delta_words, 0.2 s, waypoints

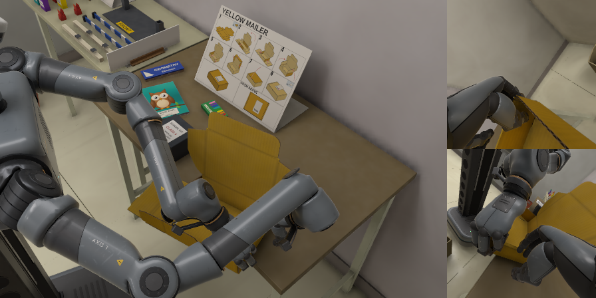R 114 914 582, 1 100 0, -66 1 75, 32, tips 17 22 123, 26 70 125, 6 71 125, -15 71 121. L 48 966 548, 31 93 22, -60 1 80, 5, tips 17 -36 123, 25 -61 124, 6 -54 124, -13 -41 58. Base. Camera 1833, 0 72 69, 100 0 0

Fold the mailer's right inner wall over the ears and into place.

R right 0 close 1t500501500i500500500m500500500r500500500 L left 1 up 1 tipaway 0 close 5t502479491i499511496m500509495r500500500 B500500500
